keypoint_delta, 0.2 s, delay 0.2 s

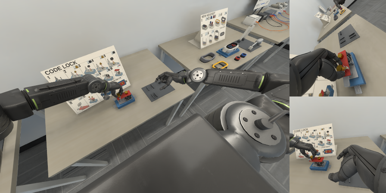R 80 431 377, -71 64 -28, -36 0 93, 32, tips 12 8 104, 12 70 105, 5 37 62, -8 34 55, -18 33 50. L -165 516 368, 0 100 0, -65 0 -76, 17, tips 14 -24 104, 21 -53 105, 4 -53 105, -8 -36 47, -18 -35 43. Base. Camera 625, 0 83 56, 100 0 0

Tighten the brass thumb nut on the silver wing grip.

R500500500501500495498500504t500500500m500500500r500500500l500500499 L500500500494499492507500506t499504500i499495500m500495500r500501503l500501504 B500500500
